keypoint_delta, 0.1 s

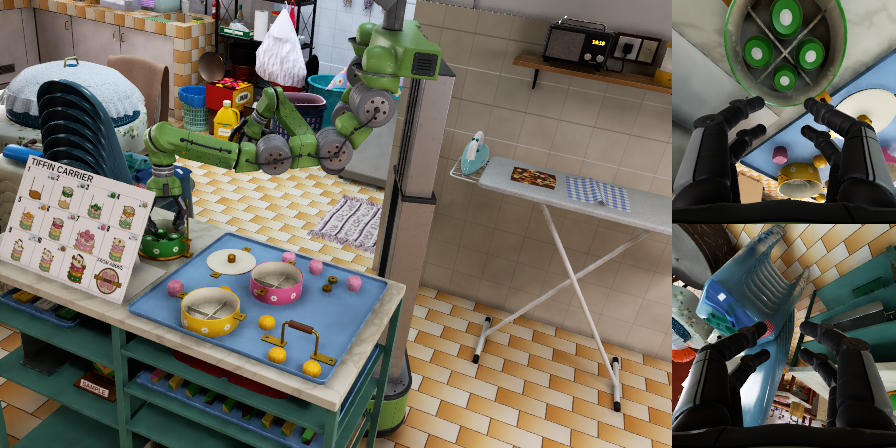R -285 807 2098, -52 85 8, 40 33 -86, 35, tips 18 -26 147, 18 25 146, -18 25 146, -18 -26 146. L -397 830 1503, 4 99 -11, 92 0 39, 43, tips 19 29 147, 18 -30 147, -18 -29 146, -18 30 147. Base. Camera 1761, 5 46 89, 99 -11 0

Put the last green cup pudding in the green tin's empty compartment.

R500500500498499504501502496t500500500i500500500m500500500r500500500 L499494500497500499505500502t500500500i500500500m500500500r500500500 B500500500
